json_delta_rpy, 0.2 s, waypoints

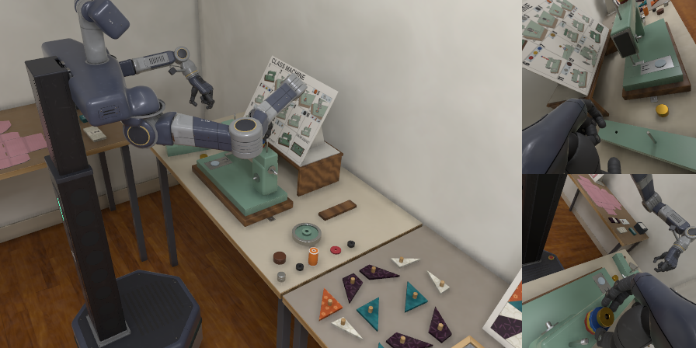R 494 -184 1047, 0 1 -100, -44 90 1, 31, tips 15 24 124, 24 70 125, 6 70 125, -9 40 64, -21 40 57. L 504 299 949, -9 -5 -99, -50 87 0, 29, tips 16 -16 107, 16 -78 108, 6 -43 74, -10 -40 66, -21 -39 59. Base. Camera -303 -1429 1879, 45 70 -56, 84 -54 1

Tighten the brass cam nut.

{"right": {"position": {"x": -0.1, "y": -0.5, "z": 0.7}, "rotation": {"roll": -0.3, "pitch": 0.0, "yaw": 3.6}, "grip": 0.33, "thumb": {"thumb_x": 0.1, "thumb_y": -0.3, "thumb_z": 0.8}, "index": {"index_x": 0.0, "index_y": -0.8, "index_z": 0.0}, "middle": {"middle_x": 0.0, "middle_y": -0.2, "middle_z": 0.2}, "ring": {"ring_x": -1.0, "ring_y": 0.0, "ring_z": 2.0}, "little": {"little_x": 0.0, "little_y": 0.0, "little_z": 1.3}}, "left": {"position": {"x": -0.3, "y": 0.1, "z": 0.6}, "thumb": {"thumb_x": -0.9, "thumb_y": -0.3, "thumb_z": 0.1}, "index": {"index_x": -0.4, "index_y": -0.1, "index_z": 0.0}, "middle": {"middle_x": 0.0, "middle_y": -0.1, "middle_z": -0.4}, "little": {"little_x": 0.3, "little_y": 0.0, "little_z": -0.1}}}
